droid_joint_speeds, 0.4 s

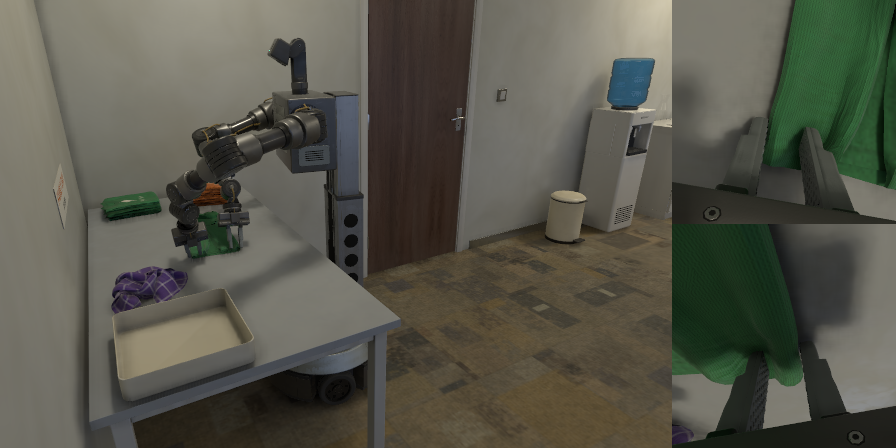R joints 76 -13 -110 90 -44 -20 87, 360 201 797, 3 47 -88, -99 -11 -9, 26. L joints 86 40 -120 95 -39 10 63, 508 219 797, -3 -42 -91, -99 -12 9, 27. Torso joints 734. Base. Camera 421 1768 1454, -26 -90 -36, -96 28 -2

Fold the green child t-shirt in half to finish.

[0.01, 0.00, 0.01, -0.02, -0.01, 0.03, 0.00, 0.85, 0.00, 0.02, 0.00, 0.03, 0.01, -0.03, 0.00, 0.85, 0.000, 0.000, 0.000, 0.000]
